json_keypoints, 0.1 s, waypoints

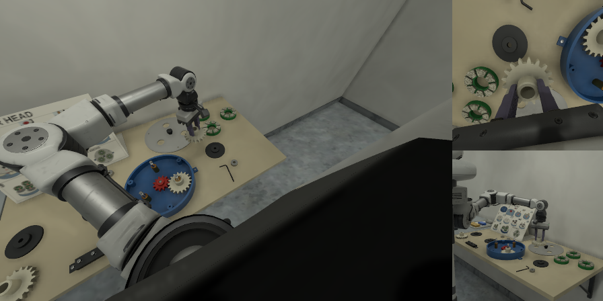R 718 -136 139, 0 0 -100, -57 82 0, 34. Base. Camera 236 -35 603, 54 -29 -79, -47 -88 0
{"arm": {"points": [717.8, -135.9, 259.3, 733.8, -158.2, 139.4, 702.8, -113.9, 139.2]}, "base": [0.0, 0.0, 0.000]}

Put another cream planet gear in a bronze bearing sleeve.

{"arm": {"points": [696.0, -13.4, 267.4, 701.6, -21.6, 147.4, 690.2, -5.2, 147.4]}}
